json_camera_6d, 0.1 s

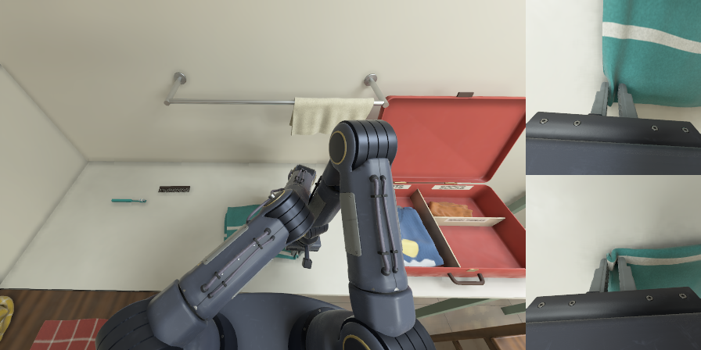R 124 286 809, -10 63 77, -100 -6 -7, 14. L 121 147 925, -9 64 76, -100 -6 -7, 14. Base. Head 0 50. Camera 821, 0 -64 -77
{"right": {"position": [0.124, 0.286, 0.809], "rotation": [0.000, 0.771, -0.637, -0.995, -0.061, -0.074], "gripper": 0.014}, "left": {"position": [0.121, 0.147, 0.925], "rotation": [0.000, 0.766, -0.643, -0.996, -0.058, -0.068], "gripper": 0.014}, "base": [0.000, 0.000, 0.000], "head": [-0.001, 0.874]}

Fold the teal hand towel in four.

{"right": {"position": [0.122, 0.287, 0.810], "rotation": [0.000, 0.771, -0.637, -0.995, -0.061, -0.074], "gripper": 0.007}, "left": {"position": [0.118, 0.150, 0.927], "rotation": [0.001, 0.766, -0.643, -0.996, -0.057, -0.068], "gripper": 0.007}, "base": [0.000, 0.000, 0.000], "head": [-0.003, 0.872]}
